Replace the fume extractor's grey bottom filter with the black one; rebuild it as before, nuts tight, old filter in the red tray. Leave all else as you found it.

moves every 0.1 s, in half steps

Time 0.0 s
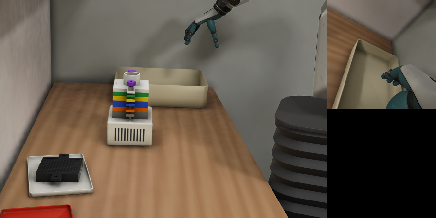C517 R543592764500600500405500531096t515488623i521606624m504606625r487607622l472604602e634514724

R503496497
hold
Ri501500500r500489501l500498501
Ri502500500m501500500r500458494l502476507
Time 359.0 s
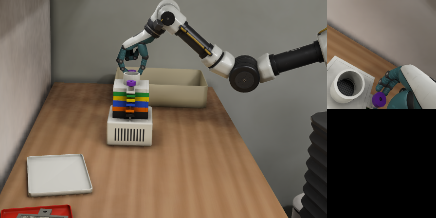C517 R481603683500600501401500511030t514525624i524570625m506570625r490541563l479539557e571596671

R503496501498394501500t501503500i500496500m501496500
R502494499496414501500t500503500i500496500m500496500
Rt500502501i500495500m500501500
R505494496498496501500t500502501i499500500m500501500
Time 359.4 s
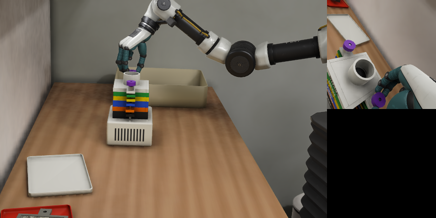C517 R481603684500600500417500445024t515527624i524566625m506567625r490540566l478539560e569586677

R506496498500542500500t500503500
R506496498502576499500t500501500i500499500m500499500
R503498497500602500500t501507498i500494499m500496499r500500499l501500499
R502498495500614500500t501513496i499490498m500492498r500500497l501500497
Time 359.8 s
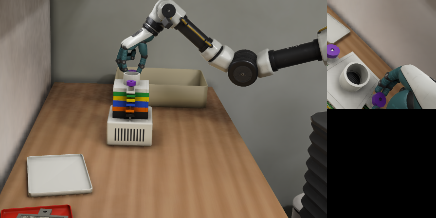C517 R481603683500600500401500485023t515529624i524566626m506568625r490540566l479539560e571595674

R503498497500622500500t502520493i498488496m499489496
R503496497500622500500t502520493r500500497
R503496497502622499500i498488496m499489496r500500497l501500497
R501494497502618499500t502517494i498489497m500491497l500500498
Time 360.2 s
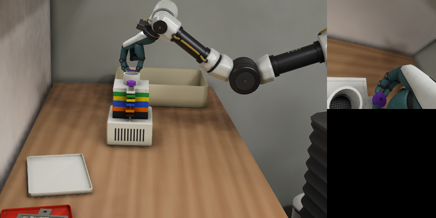C517 R481603683500600499416500554019t515531623i524564625m506566625r490540562l479539557e569595659

R501494497502604499500t501508498i499495499m500496499r500500499l500500499
R503494497502586499500t500499500i500501500m500501500r500500502l500500502
R504494499502556499500t500498500i500503500m500503500r500500502
R506496498500526500500t501496500i500504500m500504500
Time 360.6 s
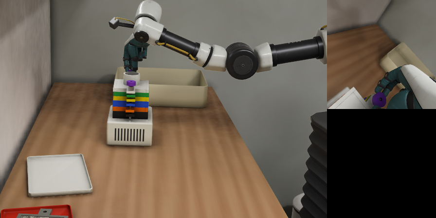C517 R480603683500600500470500595023t514529624i525566625m506568625r490540562l479539557e564582650

hold
Rm500501500
Rm500499500
R502496499500500500500
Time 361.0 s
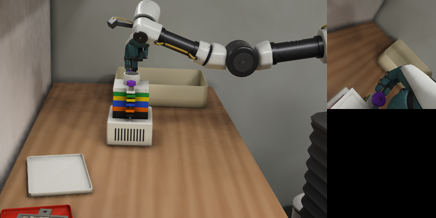C517 R481603683500600500473500596028t515527624i524569625m506570625r490540563l479539557e564581650

R502496499500504500500
R504496499500502500500t500499500i500501500r500500501
R504496499500492500500t500498501m500501500r500500502l500500501
R504494499500474500500t500497501i499502500l500500502
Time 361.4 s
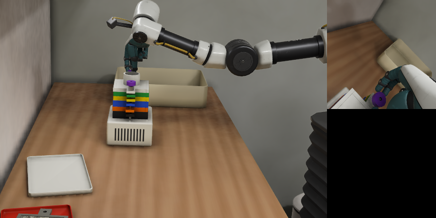C517 R481603683500600500473500596029t515526624i524569625m506570625r491540564l479539557e564581650

R504496500500450500500r500500502
R506496500500428500500
R506496500500410500500t500499500l500500501
R504496500500404500500m501500500
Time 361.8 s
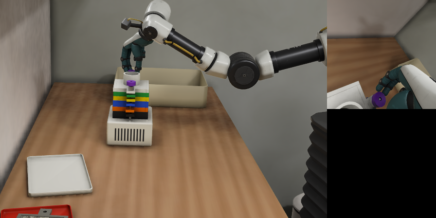C517 R481603683501600500434501575032t515524624i523571625m506570625r491540565l479539559e567593655

R504496500500400500500
R504496500501400502500
R504494500500398500500
R502496499498400501500
